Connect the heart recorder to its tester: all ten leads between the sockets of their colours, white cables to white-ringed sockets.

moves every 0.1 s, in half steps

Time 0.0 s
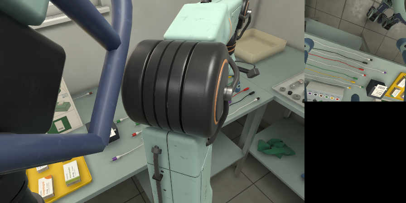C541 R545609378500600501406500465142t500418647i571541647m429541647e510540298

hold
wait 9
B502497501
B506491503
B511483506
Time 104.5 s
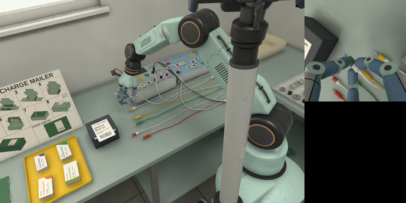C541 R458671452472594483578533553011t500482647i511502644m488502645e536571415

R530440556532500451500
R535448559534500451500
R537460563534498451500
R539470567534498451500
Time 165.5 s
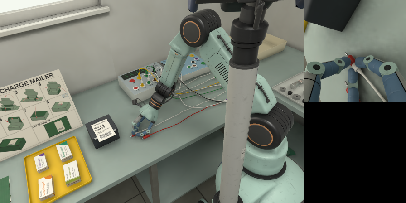C541 R473696418443571459558570541011t500482647i511501645m489501645e538573419

Ri486500493m514500493
hold
Rm514501494
hold
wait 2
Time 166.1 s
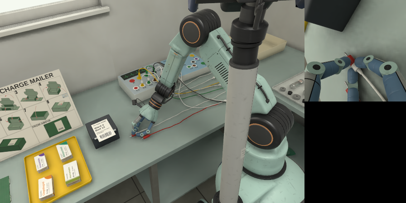C541 R473696417443571459558570541011t500482647i511501644m489501645e538573419

R500494500
R500488502
R500482502
R500478502
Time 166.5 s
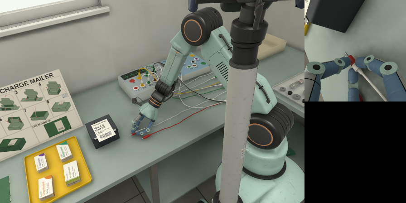C541 R473693418443571459558570541011t500482647i511502645m489502645e539571418

R500472500
R500470500
R500482500
R500494500
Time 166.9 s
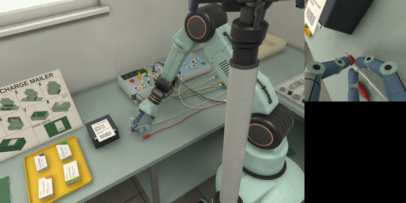C541 R473688418443571459558570541011t500482647i511502645m489502645e542568416

hold
hold
R499478512511494489500
R496454528524490478500
R493436541534486471500
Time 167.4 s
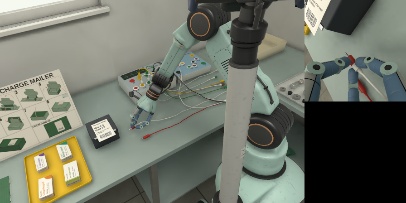C541 R473683421450579464561562549011t500482647i511502645m489502645e544563411

R494430551540484467500
R493430559543484463500
R491434563545484462500
R491442565545484462500
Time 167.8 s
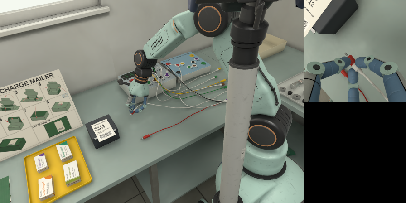C541 R472669433475596486565527571011t500482647i511502645m489502645e546557403

R491450569545484462500
R490460575545484460500
R490470581545484460500
R491482585545484462500
